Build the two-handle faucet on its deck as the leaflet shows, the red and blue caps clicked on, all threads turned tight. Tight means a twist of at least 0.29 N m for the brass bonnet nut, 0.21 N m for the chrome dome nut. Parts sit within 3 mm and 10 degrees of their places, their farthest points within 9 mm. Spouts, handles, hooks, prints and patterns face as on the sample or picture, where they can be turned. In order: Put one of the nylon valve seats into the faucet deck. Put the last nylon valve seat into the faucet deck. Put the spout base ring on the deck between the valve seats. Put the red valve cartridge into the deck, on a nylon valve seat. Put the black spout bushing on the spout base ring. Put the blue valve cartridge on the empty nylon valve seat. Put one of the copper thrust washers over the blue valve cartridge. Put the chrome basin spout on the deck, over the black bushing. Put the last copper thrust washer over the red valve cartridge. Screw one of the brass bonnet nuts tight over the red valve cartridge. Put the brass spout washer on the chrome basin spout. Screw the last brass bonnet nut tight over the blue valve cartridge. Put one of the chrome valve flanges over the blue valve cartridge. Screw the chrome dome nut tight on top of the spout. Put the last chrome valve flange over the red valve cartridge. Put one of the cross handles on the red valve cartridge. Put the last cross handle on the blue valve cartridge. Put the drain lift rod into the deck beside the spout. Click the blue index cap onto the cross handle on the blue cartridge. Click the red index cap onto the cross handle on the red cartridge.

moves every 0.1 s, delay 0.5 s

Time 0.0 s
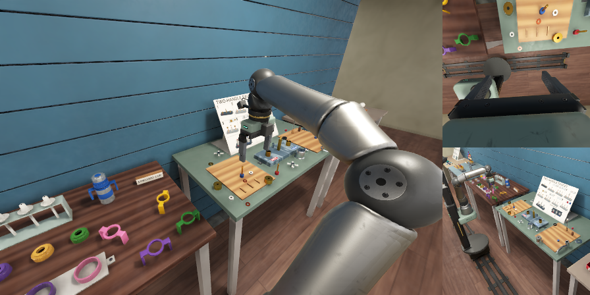C529 R530580377500600500579500562110e556540292

hold
R499496500
R499490501499501500500
R495493504497507500500
R490503508493514501460
R486518512490519501460
R484533515488523500460
R483542515488524499460
R483543515488523498500
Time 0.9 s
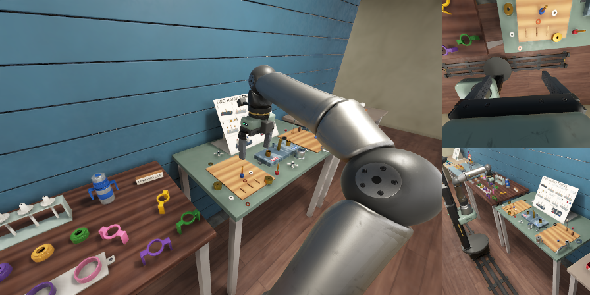C529 R529577378500600498581501558110e554539295

R484543514488522497500
R484544514488522496500
R486544512489519496500
R488543510491516496500
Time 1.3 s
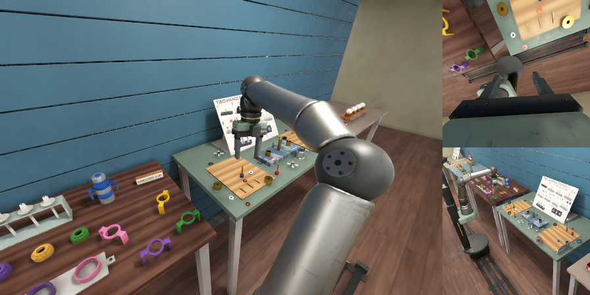C529 R522590383496598482596509528070e551543308

R491543508494512497500
R493543506495508498500
R496541504497505498500
R498538502499503499500
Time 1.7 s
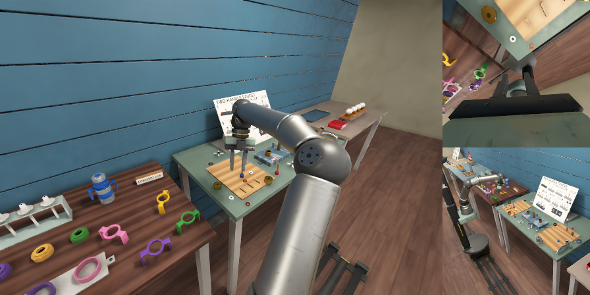C529 R515609389493594465600505495034e549552324

R500528500
R501518500
R500510500500500500500
hold
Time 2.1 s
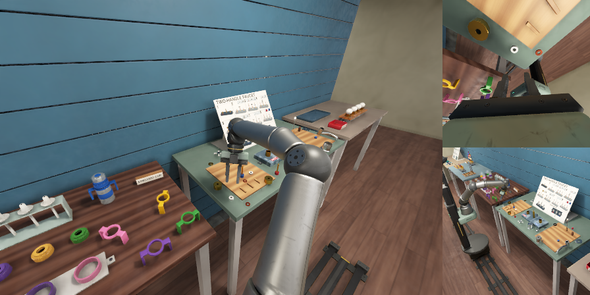C529 R512628392492591459598500481034e550561333

hold
hold
hold
R500506500
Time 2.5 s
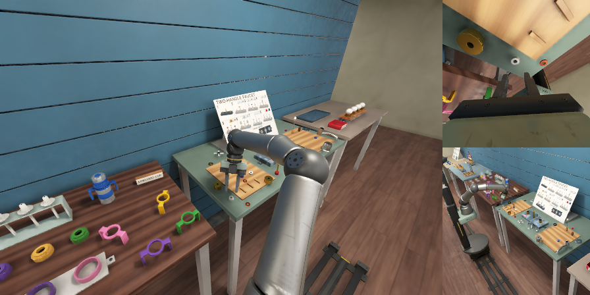C529 R512637392491591459598500479034e552564335

R500513500e499502502
R500519500
R499520500
R500516500
R500510500
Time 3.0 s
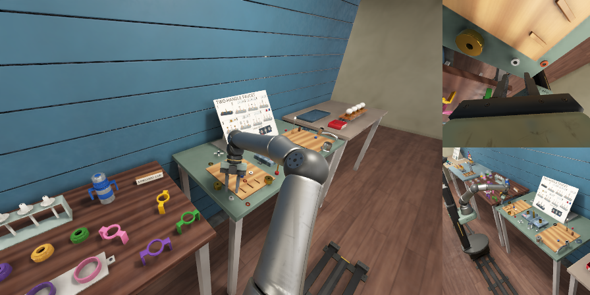C529 R512637392491591458598500479034e552564335

R500505500
hold
hold
R500500500500500500466
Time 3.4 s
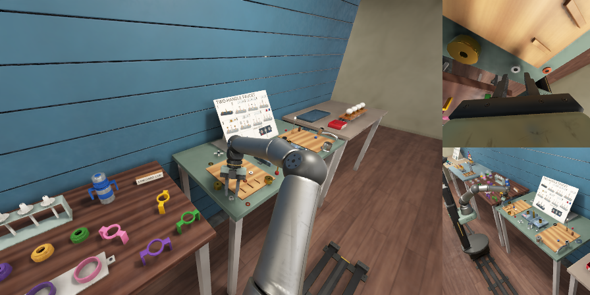C529 R512645392491590458598500479034e552567337

hold
hold
hold
hold
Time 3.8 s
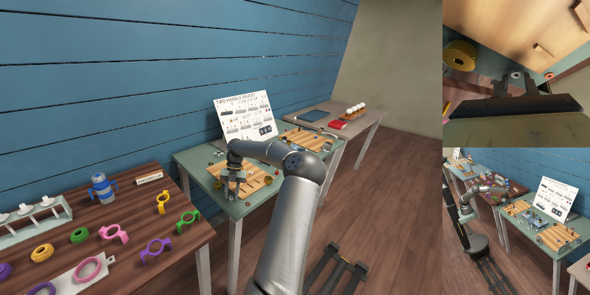C529 R512647392491591458598500479034e552567338

hold
R500493500
R500484500
R500472500
R500463500
R500462500
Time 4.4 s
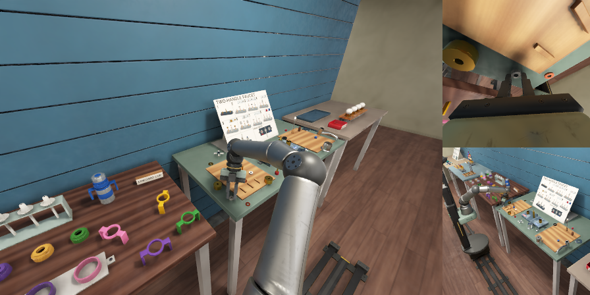C529 R512647392491591458598500479021e552567338

R500467500
R500477500
R500485500
hold
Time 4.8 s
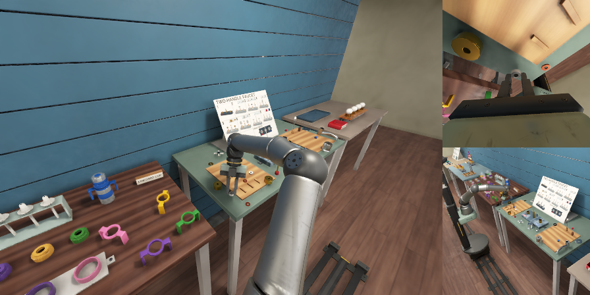C529 R512638392491591459598500479021e552565336

R500499500
hold
R500500500
hold
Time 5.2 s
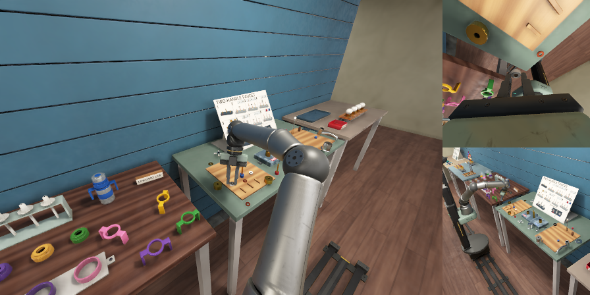C529 R512625392491591459598500479021e549560333

B500497500
B500492500
B500485500
B500479500
B500473500
B500468499
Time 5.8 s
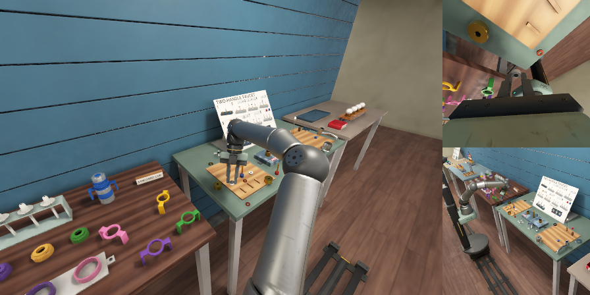C529 R512624392491591458598500479021e550560333

B500463499
B500458499
B500453500
B500449500
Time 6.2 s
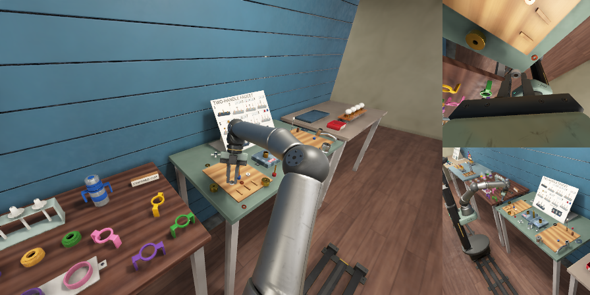C529 R512624392491591459598500479021e550560333

B500444499
B500440499
B500437499
B500435499
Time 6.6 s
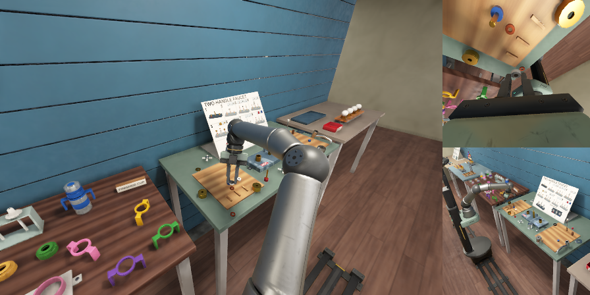C529 R512624392491591458598500479021e549560333

B501433499
B501430499
B500428499
B500427500
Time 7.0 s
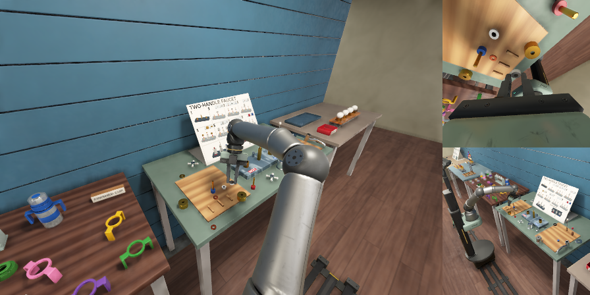C529 R512624392491591458598500479021e549560333

B500427500
B501428499
B501428499
B500429499
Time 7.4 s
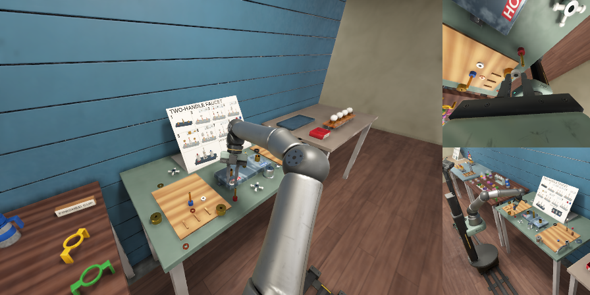C529 R512624392491591458598500479021e546560330

B500430499
B501432499
B501435499
B501437499
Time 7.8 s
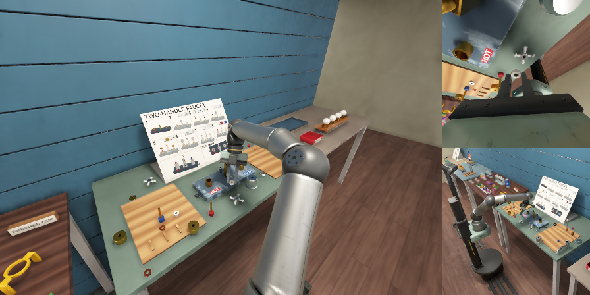C529 R512625392491590458598500479021e550560333

B501441499
B500445500
B500449500
B501453499
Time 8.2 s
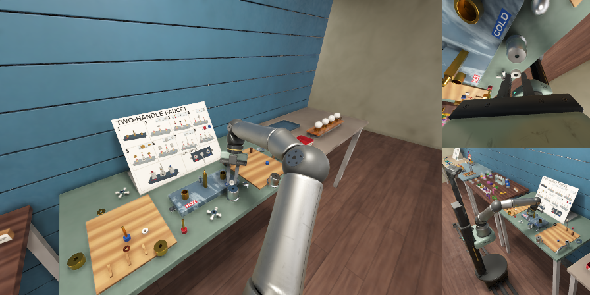C529 R512625392491590458598500479021e549560333

B501458499
B500463500
B500469500
B501474500
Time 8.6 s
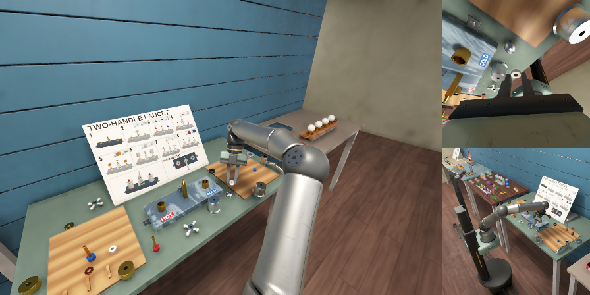C529 R511624392491591458598500479021e549560333

B501480499
B500486499
B500492500
hold
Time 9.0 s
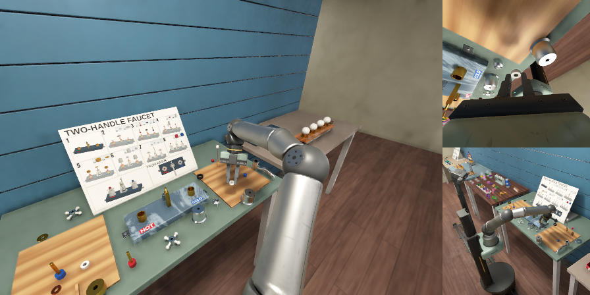C529 R511624392491590458598500479021e549560333

hold
hold
hold
R499492500
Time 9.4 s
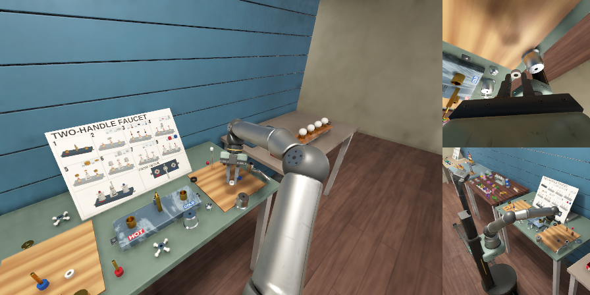C529 R511624392491590458598500479021e549560333

R496482498
R484474493
R471471487
R459478483
